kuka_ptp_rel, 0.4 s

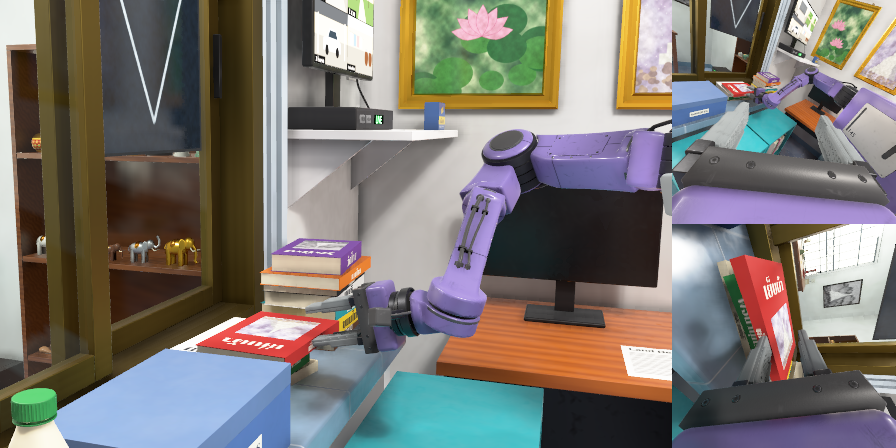R joints 97 77 48 113 -33 98 2, 523 -522 114, 64 -73 -24, 15 -18 97, 40. L joints 134 42 34 94 59 -86 106, 493 92 377, -21 -97 -7, -96 20 21, 94. Torso joints 786. Camera 963 394 410, -45 -88 -14, -89 45 1

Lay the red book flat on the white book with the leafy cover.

R: PTP_REL {A1 1.90, A2 0.09, A3 2.48, A4 -7.01, A5 13.36, A6 -12.92, A7 -1.43}
L: PTP_REL {A1 0.08, A2 0.08, A3 -0.04, A4 0.11, A5 -0.03, A6 0.02, A7 -0.02}
